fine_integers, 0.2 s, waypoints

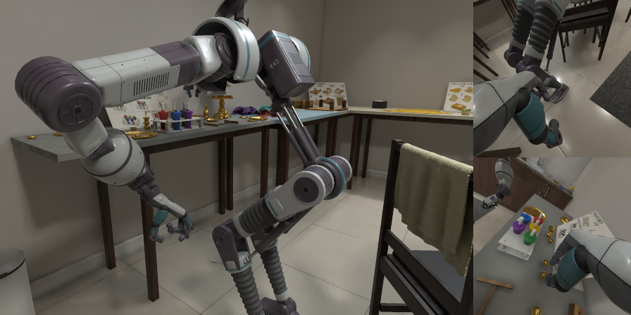R 717 -288 997, 0 0 -100, 20 98 0, 12, tips 21 35 153, 23 81 155, 9 54 92. L 183 352 526, -14 25 -96, 40 90 18, 31, tips 24 -23 135, 24 -93 137, 8 -54 93. Base. Camera -550 932 1047, 60 -77 -24, -79 -61 0
71729,-28827,99720,3116,31249,51,1151,2131,3542,15285,2301,8063,15501,886,5404,9245,18311,35169,52636,-5850,-28792,-3256,3079,2357,-2252,13512,2409,-9332,13651,845,-5409,9269,0,0,0

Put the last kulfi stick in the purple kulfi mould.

71724,-28817,99755,3117,31247,44,1182,2112,3572,15288,2296,8120,15429,884,5409,9261,17801,35332,52336,-5956,-28781,-3273,3079,2382,-2295,13486,2354,-9324,13658,844,-5408,9257,-2,9,0
